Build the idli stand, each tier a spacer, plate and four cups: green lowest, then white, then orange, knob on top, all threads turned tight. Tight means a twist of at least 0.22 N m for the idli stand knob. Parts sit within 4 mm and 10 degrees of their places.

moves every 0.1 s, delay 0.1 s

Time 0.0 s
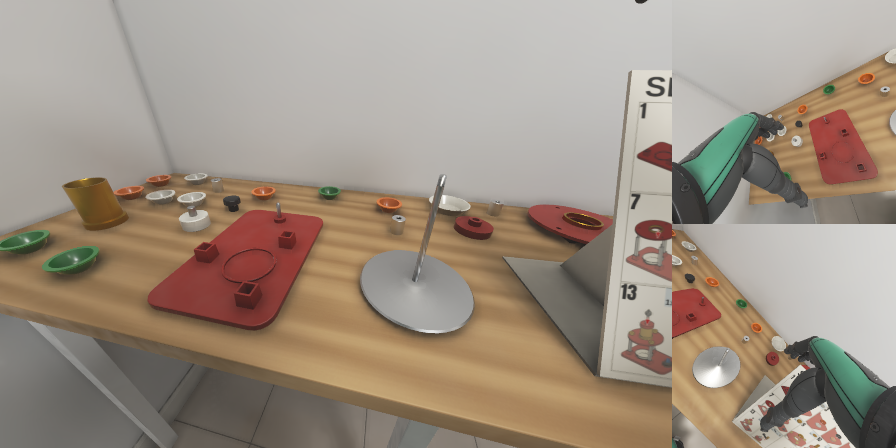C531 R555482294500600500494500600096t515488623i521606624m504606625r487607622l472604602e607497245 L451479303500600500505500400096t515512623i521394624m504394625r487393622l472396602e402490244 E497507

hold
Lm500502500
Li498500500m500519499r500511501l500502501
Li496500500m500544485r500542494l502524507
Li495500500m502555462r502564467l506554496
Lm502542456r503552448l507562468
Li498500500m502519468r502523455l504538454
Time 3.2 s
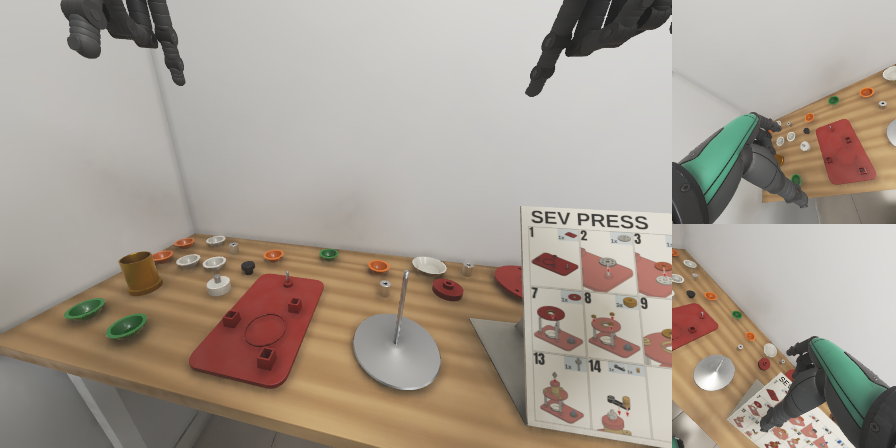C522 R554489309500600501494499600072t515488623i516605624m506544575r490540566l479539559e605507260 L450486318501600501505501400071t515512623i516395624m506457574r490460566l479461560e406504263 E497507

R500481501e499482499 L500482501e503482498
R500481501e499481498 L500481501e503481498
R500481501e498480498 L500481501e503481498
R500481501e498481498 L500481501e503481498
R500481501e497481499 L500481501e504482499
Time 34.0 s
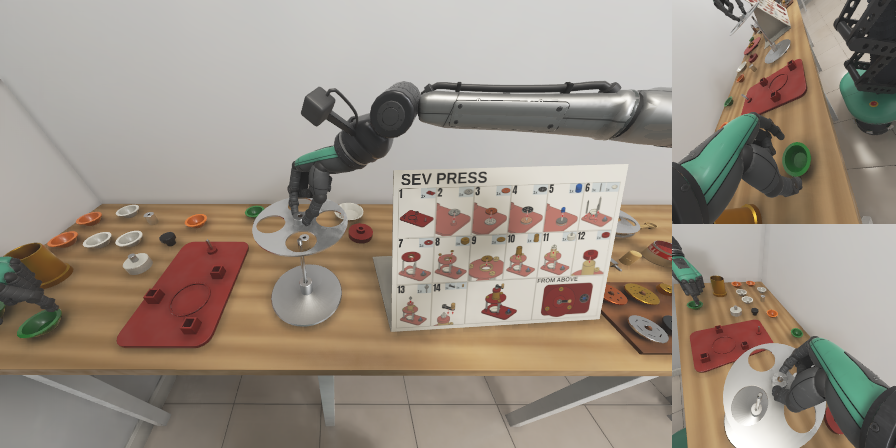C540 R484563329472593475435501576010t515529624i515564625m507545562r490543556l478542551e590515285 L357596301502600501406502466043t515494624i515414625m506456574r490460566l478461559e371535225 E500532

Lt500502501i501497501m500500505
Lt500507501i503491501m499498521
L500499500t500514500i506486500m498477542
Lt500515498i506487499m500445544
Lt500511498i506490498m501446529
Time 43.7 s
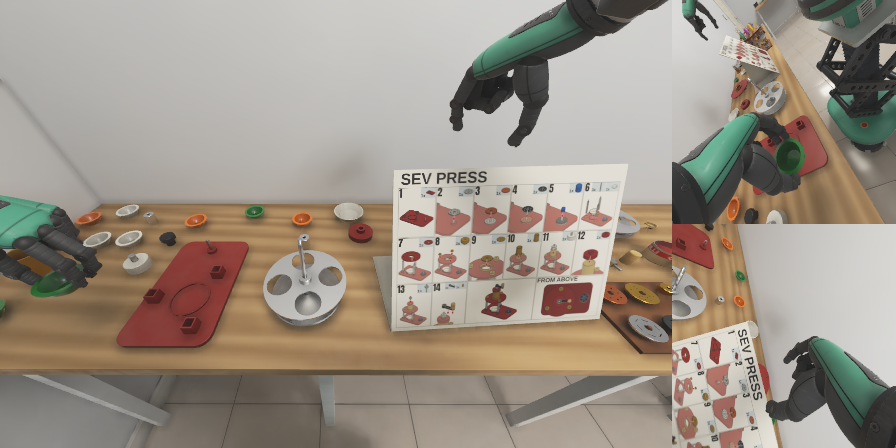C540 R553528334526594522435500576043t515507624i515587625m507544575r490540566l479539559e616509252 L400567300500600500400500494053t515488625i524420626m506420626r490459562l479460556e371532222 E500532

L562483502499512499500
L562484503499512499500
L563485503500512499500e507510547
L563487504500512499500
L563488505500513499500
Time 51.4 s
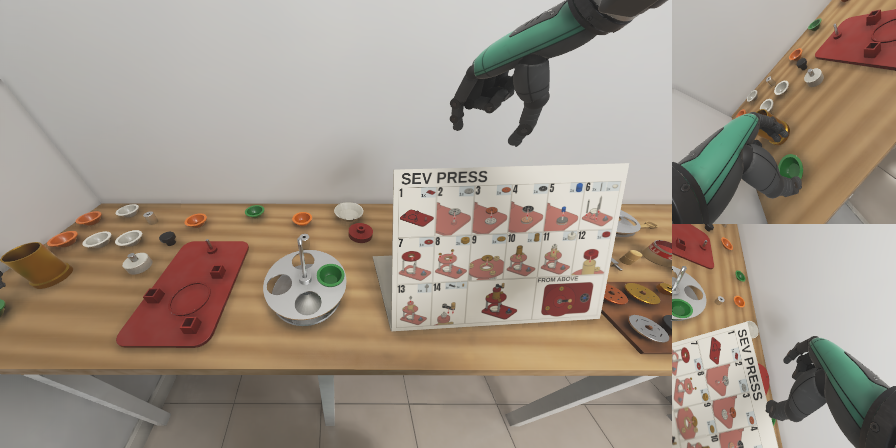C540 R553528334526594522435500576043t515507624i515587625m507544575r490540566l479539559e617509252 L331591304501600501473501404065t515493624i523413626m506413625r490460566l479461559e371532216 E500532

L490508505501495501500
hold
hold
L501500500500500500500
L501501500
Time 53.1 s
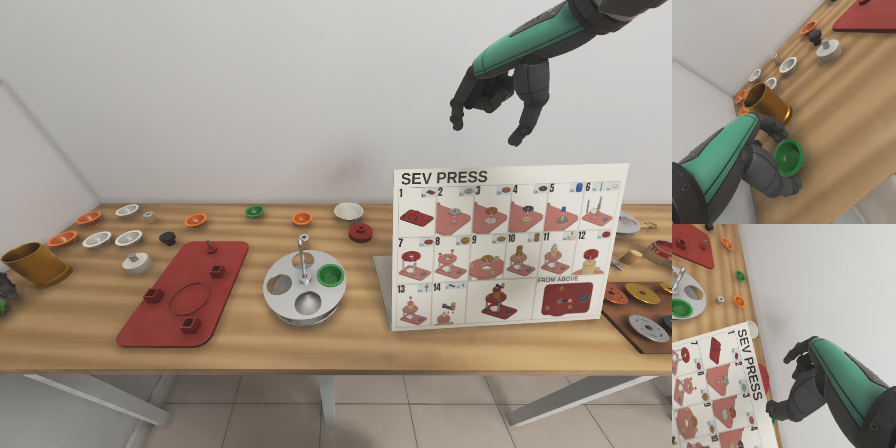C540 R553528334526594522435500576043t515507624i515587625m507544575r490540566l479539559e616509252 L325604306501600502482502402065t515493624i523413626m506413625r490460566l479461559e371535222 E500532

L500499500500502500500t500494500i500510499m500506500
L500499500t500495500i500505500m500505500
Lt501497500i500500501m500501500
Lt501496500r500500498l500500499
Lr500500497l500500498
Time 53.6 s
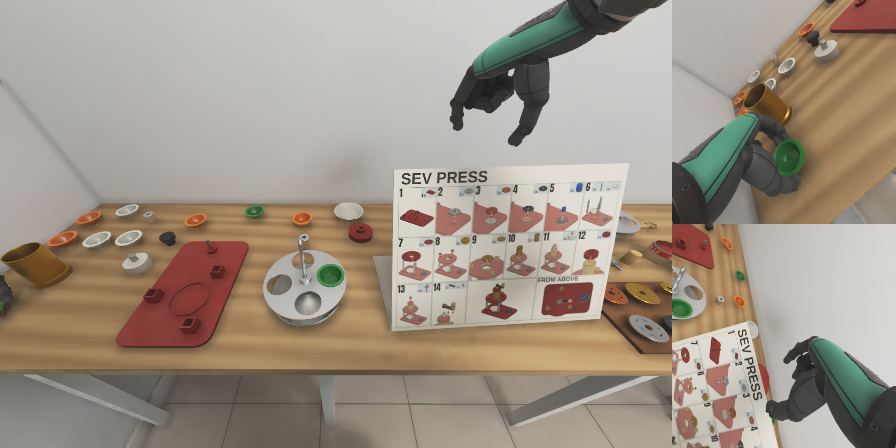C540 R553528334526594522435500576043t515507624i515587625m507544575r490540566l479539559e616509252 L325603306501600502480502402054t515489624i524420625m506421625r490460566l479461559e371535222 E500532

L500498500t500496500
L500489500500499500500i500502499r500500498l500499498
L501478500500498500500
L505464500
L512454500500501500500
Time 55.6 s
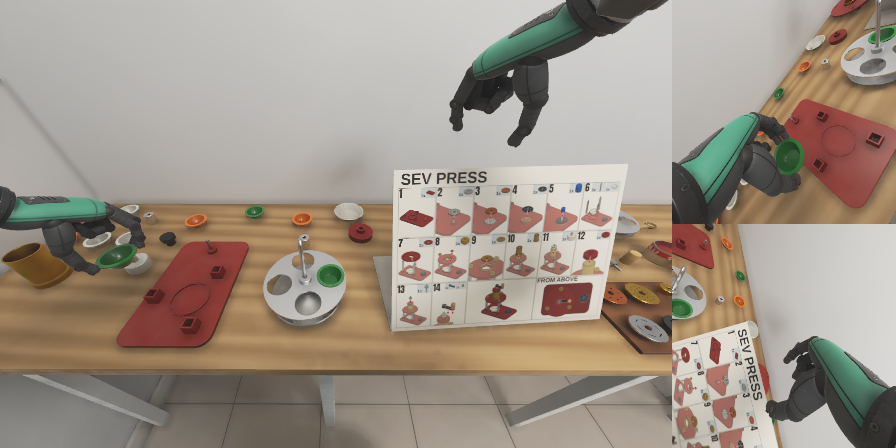C540 R553528334526594522435500576043t515507624i515587625m507544575r490540566l479539559e616509252 L404575318501600501456501410054t515489624i524419625m506420625r490460562l479460556e372528216 E500532

L562508513500506500500
L561509514501506499500
L561509514501505499500
L562509513500505500500
L562509513500505500500e517525553
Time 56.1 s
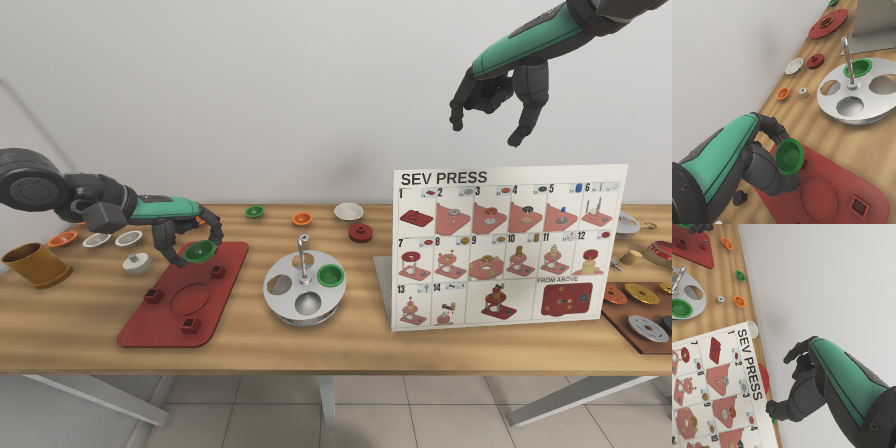C540 R553528334526594522435500576043t515507624i515587625m507544575r490540566l479539559e616509252 L436579326501600501447501415054t515489624i524419625m506420625r490460562l479460556e372540238 E500532

L561510512501506500500
L560510511501506500500
L557511509500505500500
L551510508500504499500
L539507506501504499500
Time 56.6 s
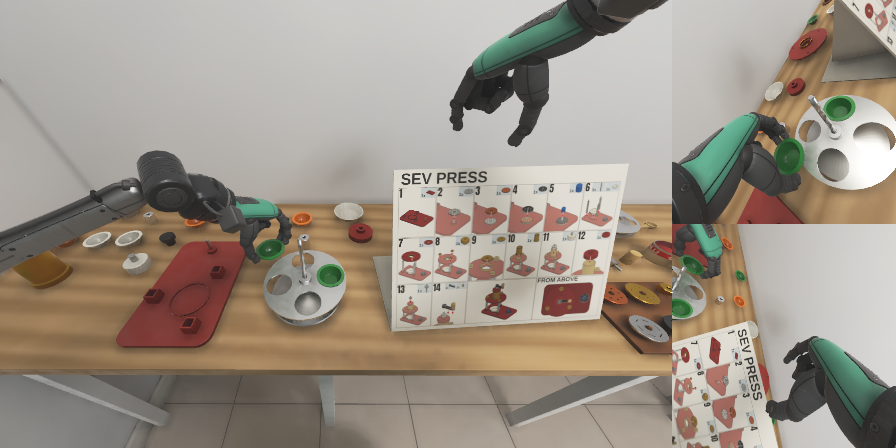C540 R553528334526594522435500576043t515507624i515587625m507544575r490540566l479539559e616509252 L467585332500600500439501421054t515489624i524419625m506420625r490460562l479460556e384553264 E500532

L526505503
L513503501501501500500
hold
hold
hold
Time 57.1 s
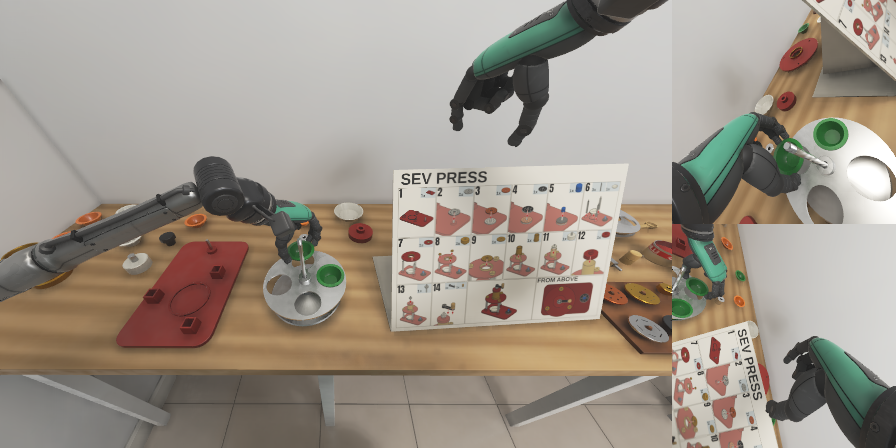C540 R553528334526594522435500576043t515507624i515587625m507544575r490540566l479539559e616509252 L480587334501600501436501423054t515489624i524419625m506420625r490460562l479460556e392556273 E500532

hold
L500507500
L500515500
L500516500
L501512501t499497500i499501500
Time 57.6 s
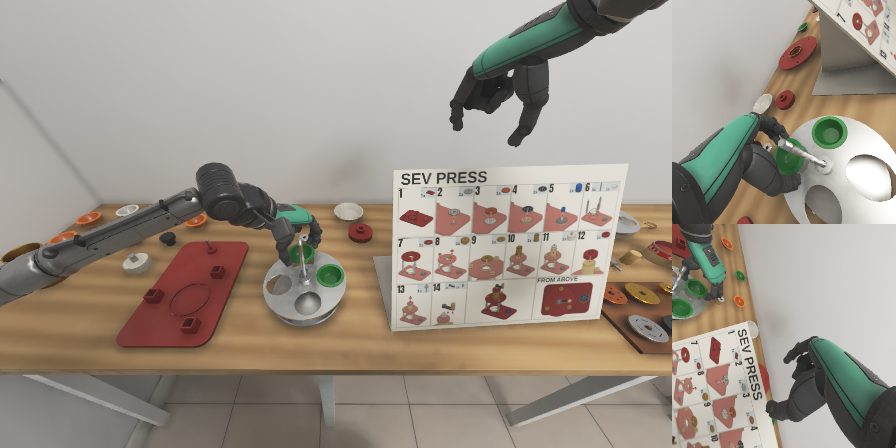C540 R553528334526594522435500576043t515507624i515587625m507544575r490540566l479539559e616509252 L479591334501600501436501423054t515489624i524419625m506420625r490460562l479460556e391558272 E500532

L501506500
hold
hold
L499500500
Lt500498500i500501500
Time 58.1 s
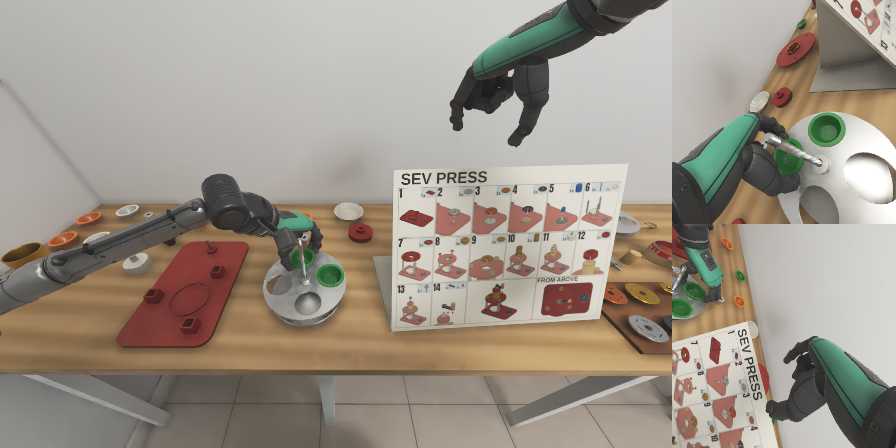C540 R553528334526594522435500576043t515507624i515587625m507544575r490540566l479539559e616509252 L480594334501600501436502423054t514489624i523419625m506420625r490460562l479460556e392559272 E500532

L500500500500499500500t500499500m500501500
L500499500500498500500t500501500i500499500m500499500
Lt500501500i500498500m500498500
Lt500502500i500497500m500497500
Lt500503500i500497500m500497500
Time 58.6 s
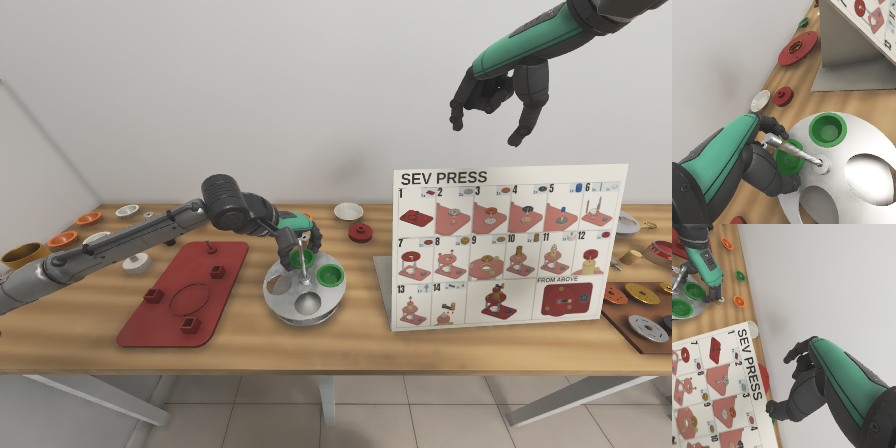C540 R553528334526594522435500576043t515507624i515587625m507544575r490540566l479539559e616509252 L480594334501600501438502422056t514490624i523418625m506418626r490460562l479460556e392559272 E500532

L500498500t500504500i500496500m500495500r500500502l500500501
L500490500500501500500t501503500l500500502e499493502
L499481502t501501500r500500502l500501503
L493475510500500500500r500500502
L486475520500498500500
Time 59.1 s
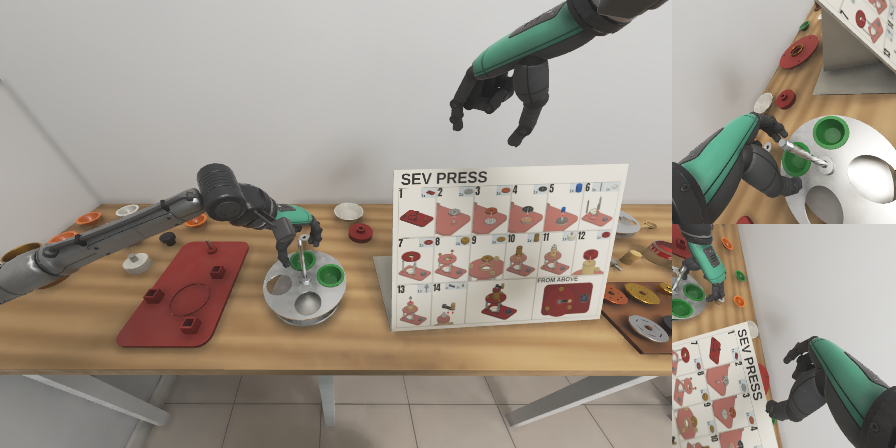C540 R553528334526594522435500576043t515507624i515587625m507544575r490540566l479539559e616509252 L479589335501600501437502422065t515493624i523414625m506413626r490460565l478460559e391557272 E500532

L476482533500496500500
L469490544500495500500
L464499550500494500500
L463505551500493500500
L462512550501493500500
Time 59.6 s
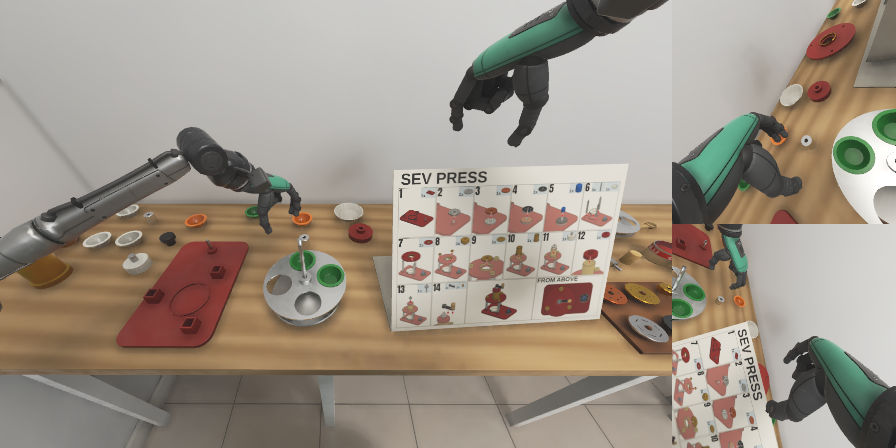C540 R553528334526594522435500576043t515507624i515587625m507544575r490540566l479539559e616509252 L465583355501600501443501418065t515493624i523414625m506413626r490460566l478461559e393554275 E500532

L462515549501492500500e510499510
L461517548501491500500
L461518547501491501500
L463519543501491501500
L467518538501491501500
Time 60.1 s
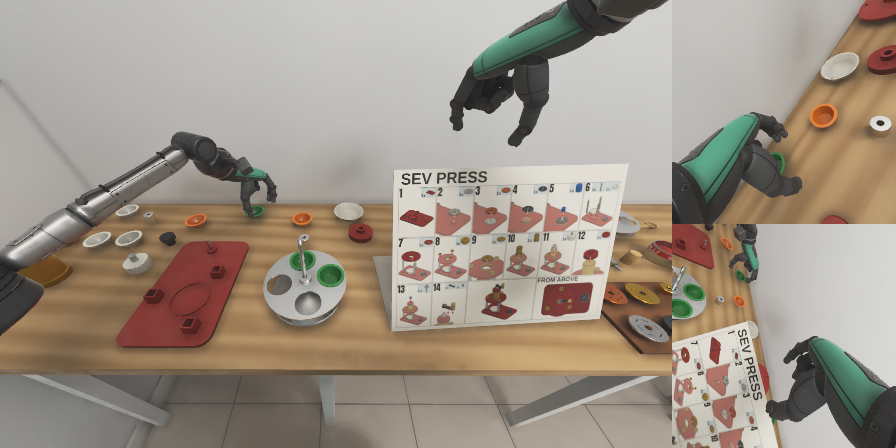C540 R553528334526594522435500576043t515507624i515587625m507544575r490540566l479539559e617509252 L445591380501600501456501410065t515493624i523414625m506413626r490460566l478461559e399554281 E500532

L475515528501492500500
L483510518501493500500
L491505509
hold
hold
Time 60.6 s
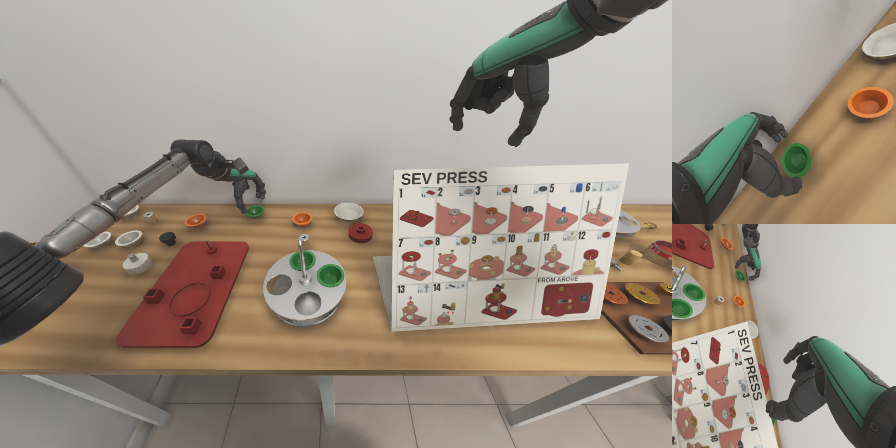C540 R553528334526594522435500576043t515507624i515587625m507544575r490540566l479539559e616509252 L435596390501600501466502406065t515493624i523414625m506413626r490460566l478461559e407554286 E500532

L500500500
hold
L500501500
L500508500
L500516500500500501500
L500518500
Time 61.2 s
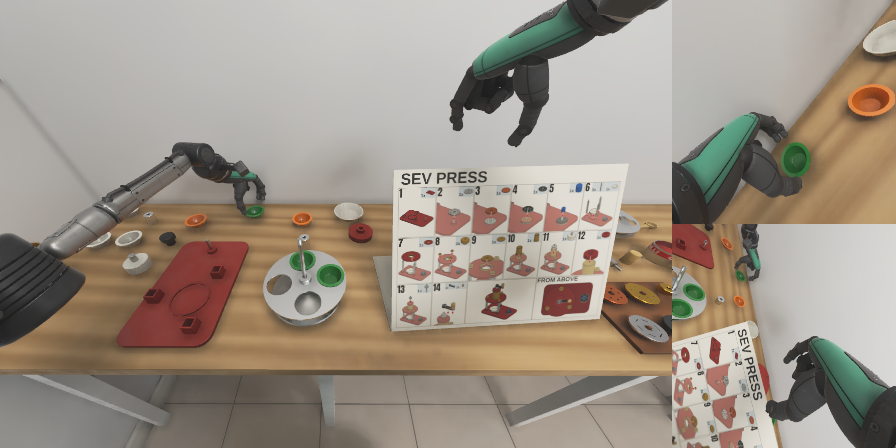C540 R553528334526594522435500576043t515507624i515587625m507544575r490540566l479539559e616509252 L435599391501600502466502406065t515493624i523414625m506413626r490460566l478461559e407555286 E500532

L500515500
L500508500
hold
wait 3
L500500499500501500500t500494500i500506500m500506500
L500499499500502500500m500510500
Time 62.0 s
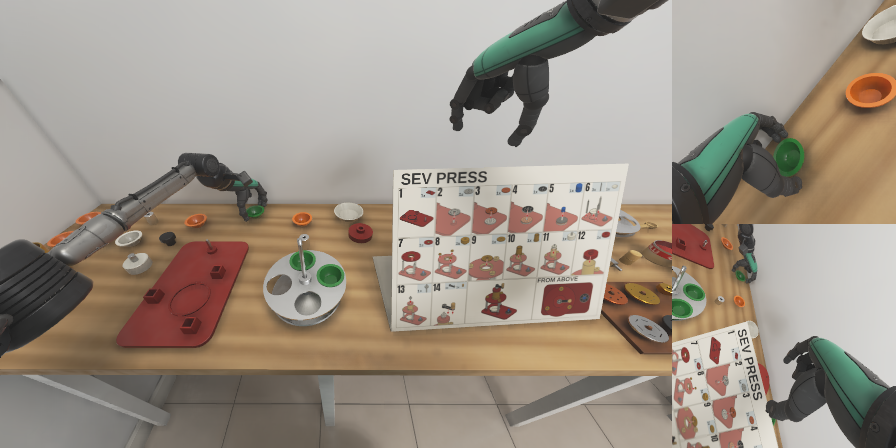C540 R553528334526594522435500576043t515507624i515587625m507544575r490540566l479539559e616509252 L435604391500600502466501406065t515493624i523414625m506413626r490460566l478461559e408557286 E500532

L500499499500502500500i500506500m500505500
Lt500495500i500505500m500505500
Lt500499500i501500500m500501499
Lt500497500i500501500m500503499r500500499l501500499
Lr500500498l501500498
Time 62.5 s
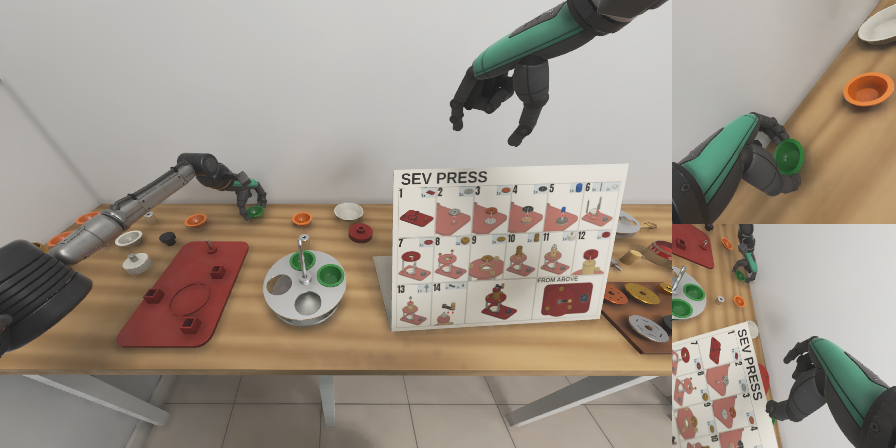C540 R553528334526594522435500576043t515507624i515587625m507544575r490540566l479539559e616509252 L435604390500600502464501407054t515489624i524420625m506420626r490460566l478461559e408557286 E500532

L500498500t500496500r500500497
L500490500500499500500l500500498
L500480498500498500500
L501469492
L502463484e481487491
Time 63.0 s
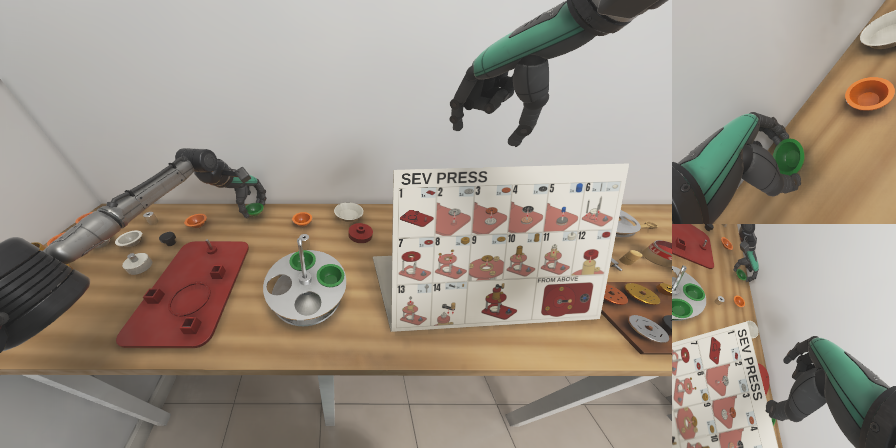C540 R553528334526594522435500576043t515507624i515587625m507544575r490540566l479539559e616509252 L435600390500600502465502406054t515489624i524420625m506420625r490460563l479461557e407556285 E500532

L504460472500501500500e473487484
L506462462e469489478
L505469458
L504476461
L502483469
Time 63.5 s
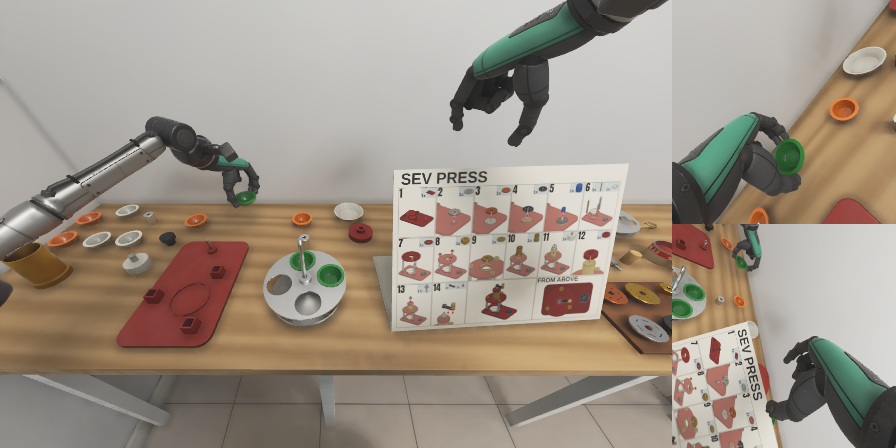C540 R553528334526594522435500576043t515507624i515587625m507544575r490540566l479539559e616510252 L437581376500600503465502406054t515489624i524420625m506420625r490460563l479461557e394550277 E500532

L500489478
L499495488
L499499496499500499500
hold
hold
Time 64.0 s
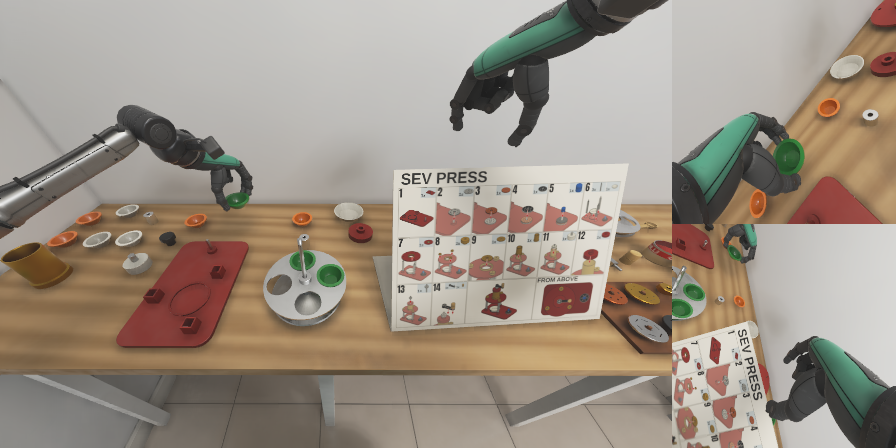C540 R553528334526594522435500576043t515507624i515587625m507544575r490540566l479539559e616509252 L437576366500600502465502406054t515489624i524420625m506420625r490460563l479461557e388549271 E500532

hold
B499496503
B498488509
B497478516
B495469522
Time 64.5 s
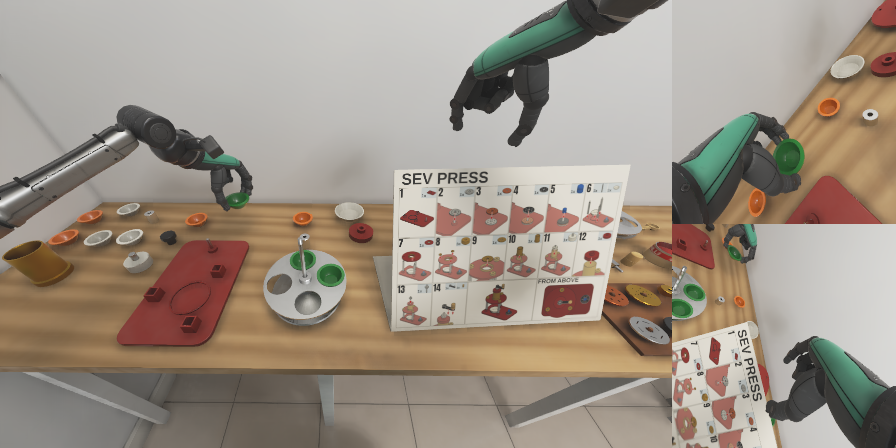C540 R553528334526594522435501576043t515507624i515587625m507544575r490540566l479539559e618509252 L438577366501600501465502406054t515489624i524420625m506420625r490460563l479461557e389549271 E500532

B494462527
L503498499 B493455532
B493450536
B493447539
B493445541
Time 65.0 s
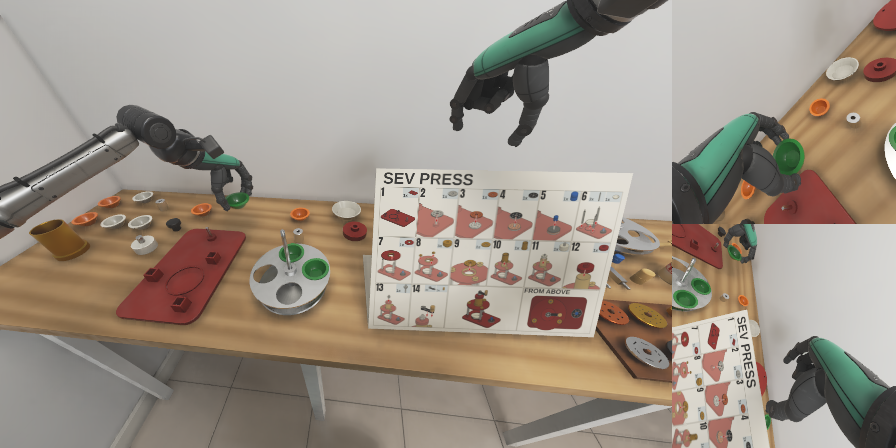C540 R553528334526594522435500576043t515507624i515587625m507544575r490540566l479539559e617509252 L438576366501600502465502406054t515489624i524420625m506420625r490460563l479461557e389549271 E500532

B493444541
B492444541
B493447538
B493451536
B494457531
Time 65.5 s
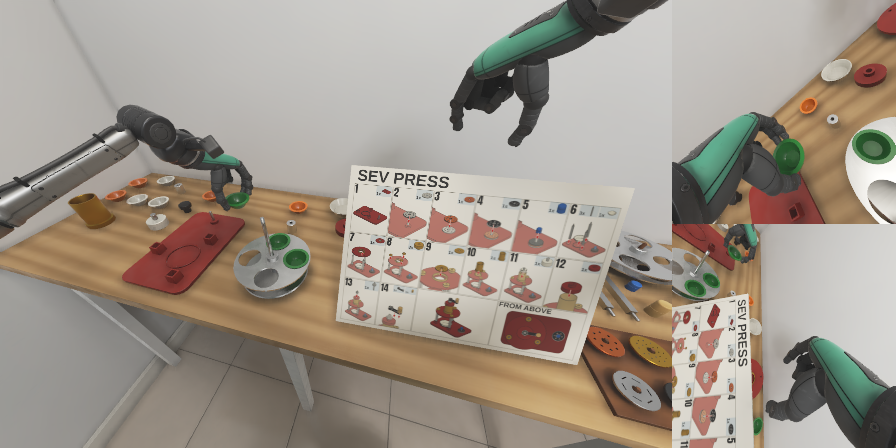C540 R553528334526594522435500576043t515507624i515587625m507544575r490540566l479539559e616509252 L437576366501600502465502406054t515489624i524420625m506420625r490460563l479461557e388549271 E500532

B494464527
B496472521
B497480515
B498489508
hold
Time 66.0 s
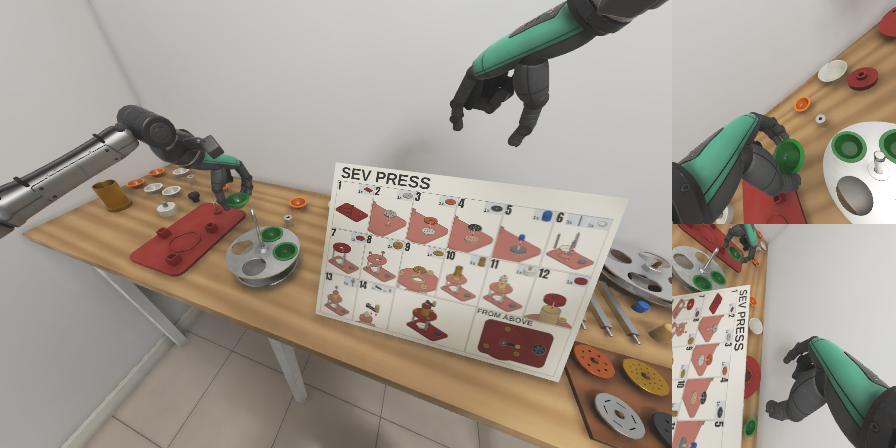C540 R553528334526594522435500576043t515507624i515587625m507544575r490540566l479539559e616510253 L437576366501600502465502406054t515489624i524420625m506420625r490460563l479461557e388549271 E500532

hold
hold
hold
hold
hold
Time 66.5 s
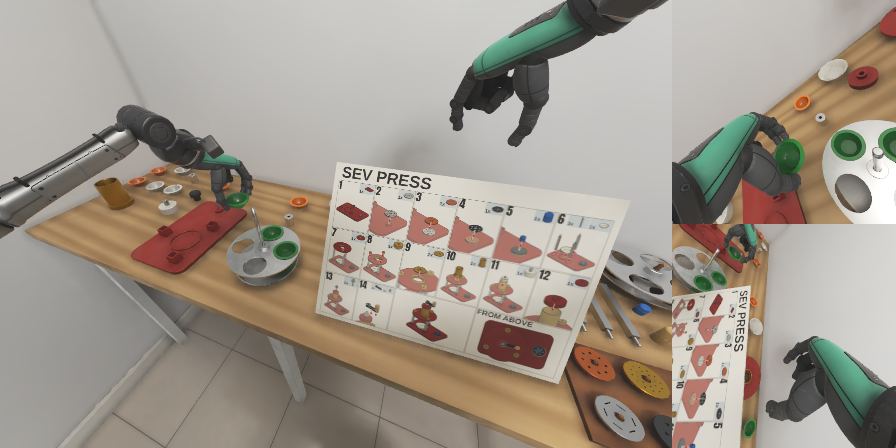C540 R553528334526594522435500576043t515507624i515587625m507544575r490540566l479539559e617509252 L437576366501600502465502406054t515489624i524420625m506420625r490460563l479461557e389549271 E500532

hold
hold
R507505505500496500500 L502506488
R517512511500491500500 L505512476
R530520517500487500500 L508519463
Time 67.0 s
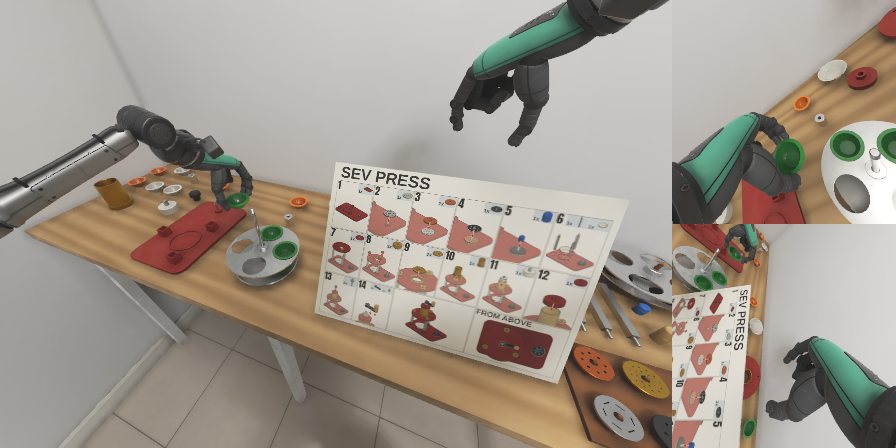C540 R554529335526594522434500575043t515507624i515587625m507544575r490540566l479539559e617510252 L438577364501600502465502406054t515489624i524420625m506420625r490460563l479461557e388549270 E500532

R538525521500485500500 L509522457500499500500
R544530524500483500500 L508520462
R547532525501483500500 L506514472
R548534525501484500500 L504508486
R548536524500486500500e501511503 L502503495
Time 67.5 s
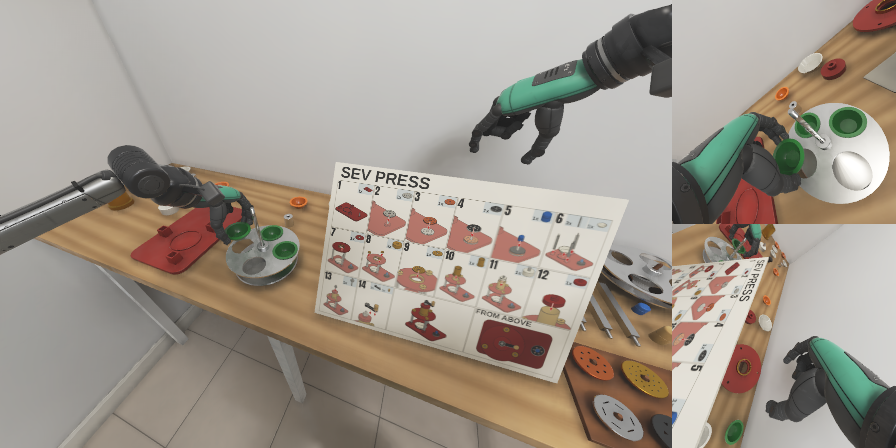C540 R573542346518594528416500554043t515507624i515587625m507544575r490540566l479539559e621521250 L442586347500600503466503406054t515489624i524420625m506420625r490460563l479461557e379550258 E500532

R547538523500488500500e498506509
R545539522501490500500
R541543521501493500500
R536547519501495499500
R529553517 L500500500
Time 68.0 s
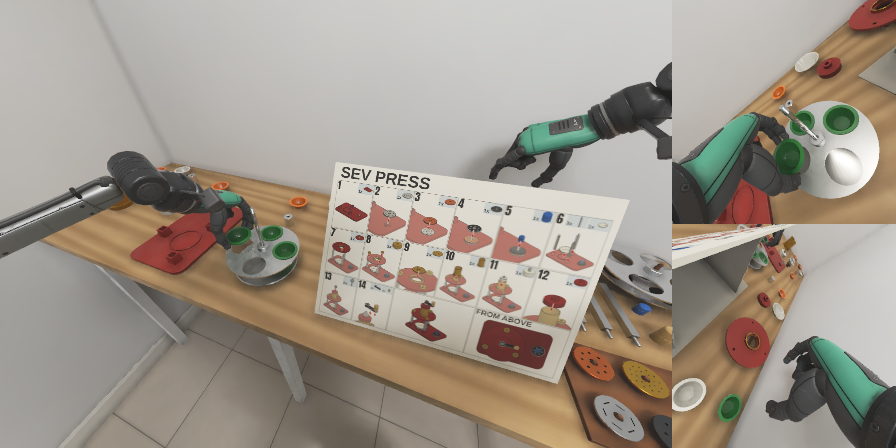C540 R596563358510595531407498536043t515507624i515587625m507544575r490540566l479539559e620526255 L442587345501600502466502406054t515489624i524420625m506420625r490460563l479461557e379550257 E500532

R523556514
R515555510e495514512
R509549505e496511510
R504538502
R502527500
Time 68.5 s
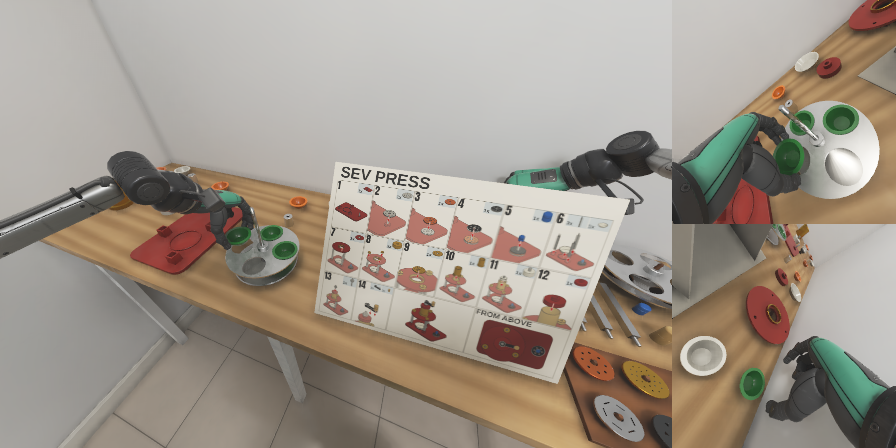C540 R607590364510594531406499534043t515507624i515587625m507544575r490540566l479539559e617534262 L442587345501600502466502406054t515489624i524420625m506420625r490460563l479461557e379550257 E500532

R500514500
hold
hold
hold
R500508499 L500507500
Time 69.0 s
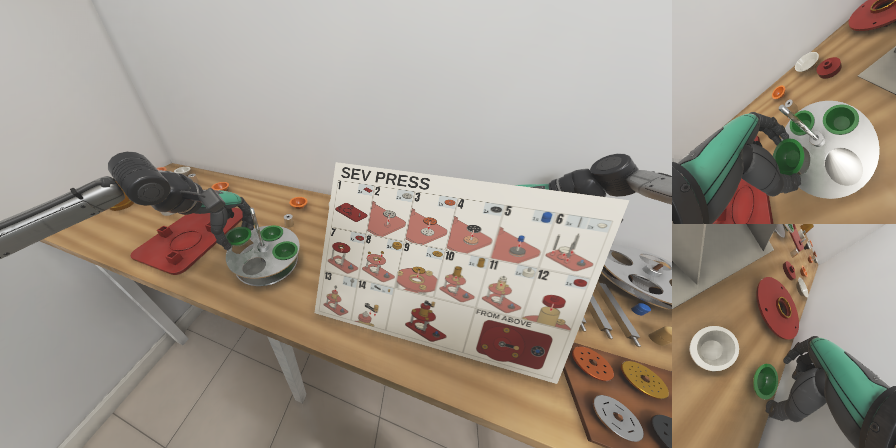C540 R607598365510594532406499534043t515507624i515587625m507544575r490540566l479539559e617536263 L442588345501600502466502406054t515489624i524420625m506420625r490460563l479461557e379550257 E500532

R500517499 L500515500
R500519499 L500517500
R500515500 L500513500
R500508499 L500506500
R500503499
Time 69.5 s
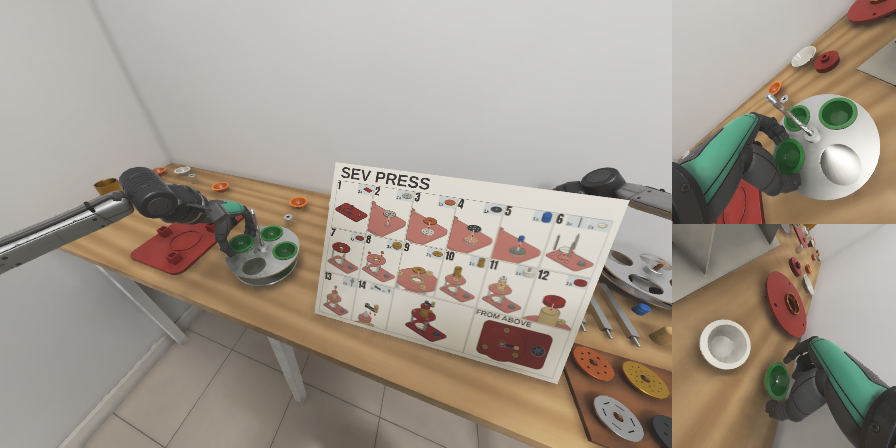C540 R607605364510594532406499534043t515507624i515587625m507544575r490540566l479539559e617539263 L442594345501600502465502406054t515489624i524420625m506420625r490460563l479461557e379552256 E500532

hold
hold
R500500500499498500500t500503500i500497500 L500500500t501497500m500501500r500499499
R501500501499497500500t500506500i500491500 Lt500499500r500500499
R500500501500498500500i500495500 Lt500501500i500499500m500499500r500501500
Rt500505500i500495500 Lt500502500i500498500m500499500r500500501
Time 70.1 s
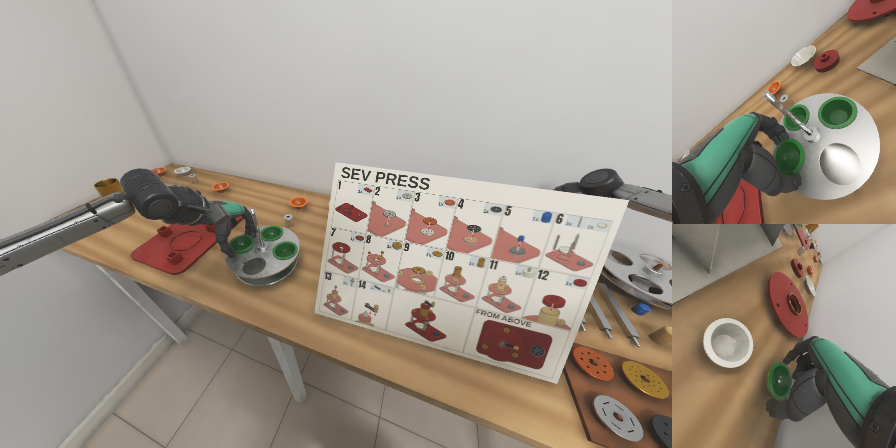C540 R608606364509595531405499532039t515509624i515584625m507544575r490540566l479539559e616539265 L442594345501600502466502406054t515489624i524419625m506420625r490459562l479461557e379552256 E500532

Rt500502500i500498500m500500499 Lt500502500i500497500m500498500
Ri500496500m500500498r500500498l500500499 L500498500t500503500i500497500m500497500
Rt500502500m500500497l500500498 L500490501i500496500m500495500r500500501l500500501
R500497500t500503500i500496500m500500497r500500497 L499479503499499500500t500501500r500500502l500500502
R500488500500501500500t500504500m500500497r500501498l501500498 L498469512498498497500
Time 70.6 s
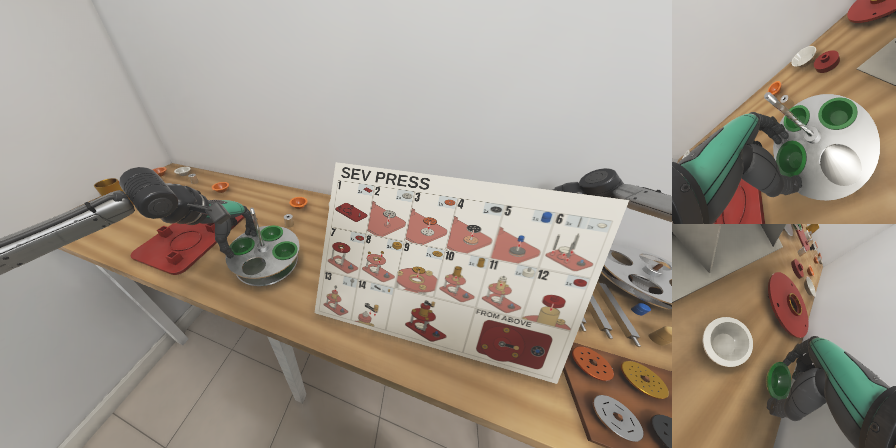C540 R607606364509594532405499531036t515511624i515581625m507544573r490540564l478539558e616539265 L442593346501600502466502406061t515492624i524416625m506417625r491460563l479461557e379552257 E500532

R499476499 L497463524497497493500r500500502l500500502
R495461498500500500500 L494462538496496489500e515494527
R489450497500498500500 L490466548495495487500
R482443495500495500500e503480494 L488474552495495486500
R476441492500493500500e502479494 L489485549496495487500
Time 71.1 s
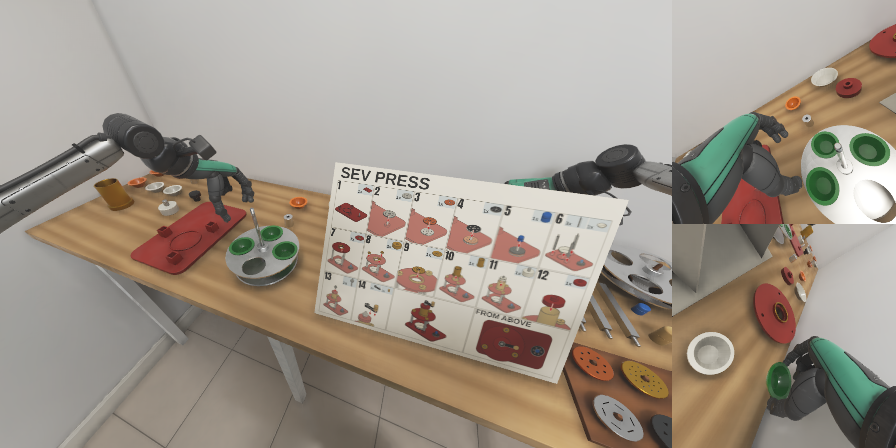C540 R605591364509594532405499531036t515511624i515581625m507544570r490541562l479539557e618535262 L440575360515599496471500404063t515492624i524414625m506414625r491460566l478461559e385549268 E500532

R471442490499493500500e500481495 L490497542498497491500
R467444488499492501500e499484497 L492505534499498494500
R463446486500491501500e498484499 L494512523500499497500
R460449484500491500500 L496517513500499498500
R457452483500491500500 L498513505
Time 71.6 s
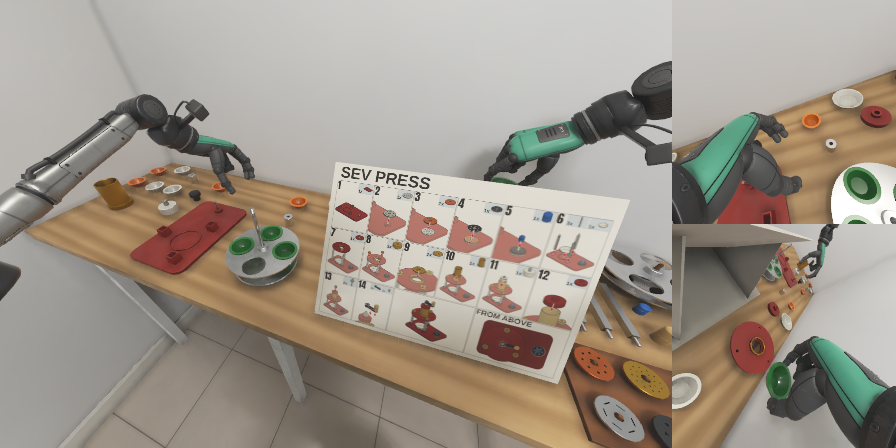C540 R590562359505594533402499518036t515511624i515581625m507544570r490541562l479539557e618525259 L436573380531595491475499403063t515492624i524414625m506414625r491460566l478461559e398549281 E500532

R454456482499491500500
R451460482499491500500e493485504
R448464481500491500500e491483507
R446469480500491501500e490483508
R444473479499491501500e489485508
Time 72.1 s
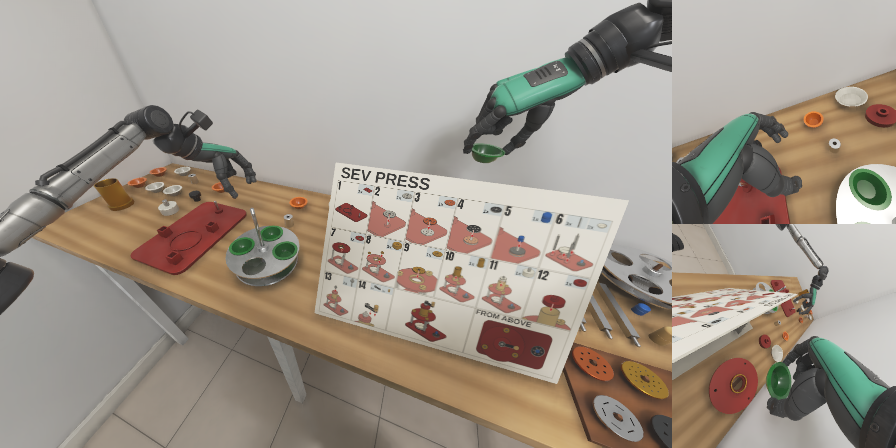C540 R565539350500594533400500502036t515511624i515581625m507544570r490541562l479539557e615517261 L436577381531595492476500403063t515492624i524414625m506414625r491460566l478461559e399550281 E500532

R442478479500491501500e487485511
R440484480500491500500e486488512
R438490480500492500500e484488514
R437497481500492501500e482488515
R437503482500492501500e480489516
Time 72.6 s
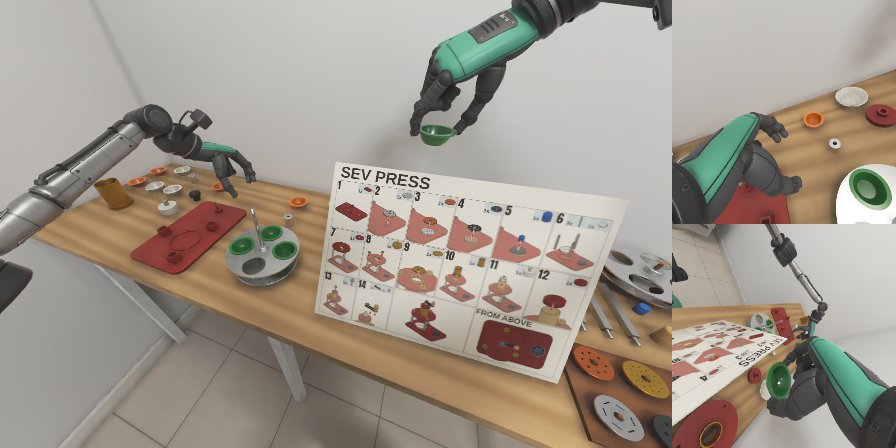C540 R535529339495595532401500487036t515511624i515581625m507544570r490541562l479539556e608510267 L436576381531595492476500403063t515492624i524414625m506414625r491460566l478461559e399550281 E500532

R438509483500492501500e477490518
R439516485500492500500e475494520
R440521487500493500500e473496521
R441527490500494501500e471499522
R443531492500494501500e469502522
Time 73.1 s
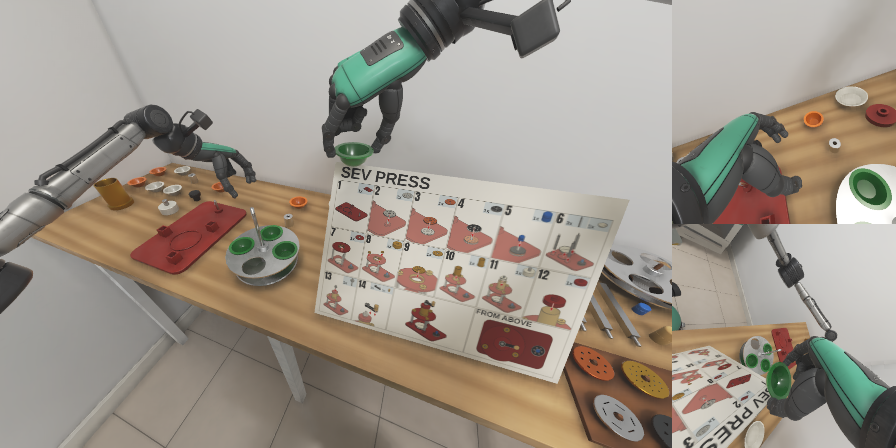C540 R502535331491595531404500473036t515511624i515581625m507544570r490541562l479539556e595505277 L436577381531595492476500403063t515492624i524414625m506414625r491460566l478461559e399550281 E500532

R447537494500494501500e468506522
R449541496500495501500e466509522
R452545498500496501500e465512521
R455548500501496500500e464516520
R459551502501496501500e465522519
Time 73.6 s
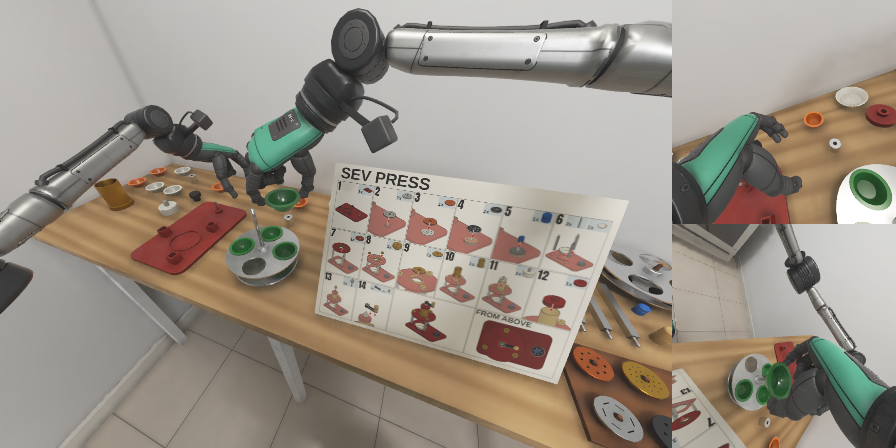C540 R474555327488595529407499464036t515511624i515581625m507544570r490541562l479539556e577508288 L436577381531595492476500403063t515492624i524414625m506414625r491460566l478461559e399550281 E500532

R463553504501496501500e467525517
R470553504501497501500e469526514
R477551504501497500500e475525510
R486540504
R494528502
